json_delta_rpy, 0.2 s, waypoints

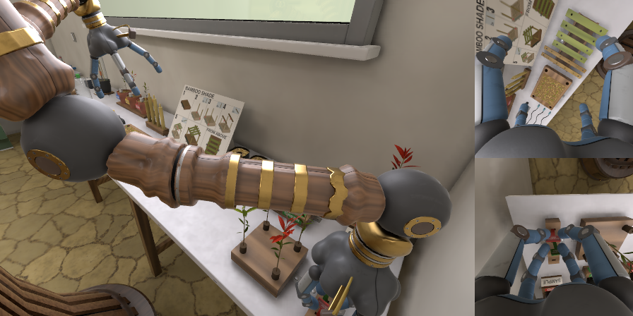R 447 -626 97, 0 11 -99, 72 69 7, 28, tips 0 -23 179, 25 0 179, 0 24 179, -26 0 179. L 519 203 367, 32 -3 -95, -31 -95 -8, 195, tips 0 110 179, 110 0 179, 0 -110 179, -110 0 179. Base. Camera 157 -636 561, 64 56 -53, 67 -74 2

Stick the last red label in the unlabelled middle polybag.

{"right": {"position": {"x": 0.3, "y": 0.0, "z": -9.4}, "rotation": {"roll": -0.2, "pitch": -0.1, "yaw": 0.0}, "grip": 0.10, "thumb": {"thumb_x": 0.0, "thumb_y": 5.0, "thumb_z": 0.0}, "index": {"index_x": -5.0, "index_y": 0.0, "index_z": 0.0}, "middle": {"middle_x": 0.0, "middle_y": -5.0, "middle_z": 0.0}, "ring": {"ring_x": 3.1, "ring_y": 0.0, "ring_z": 0.0}}, "left": {"position": {"x": -0.1, "y": 0.3, "z": -0.1}}, "base": {"forward": 0.0, "left": -0.1, "turn_left": 0.0}}
